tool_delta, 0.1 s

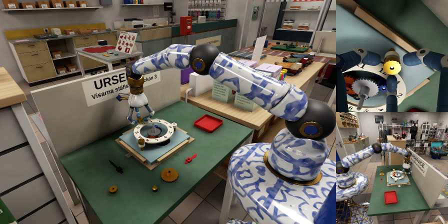R -147 482 773, 0 100 0, 64 1 77, 38, tips 0 -27 133, 23 13 132, -24 13 132. Base. Camera 549, -1 49 87, 100 2 0

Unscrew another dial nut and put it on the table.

R500500500500500505499t500500500i500500500m500500500 B500500500
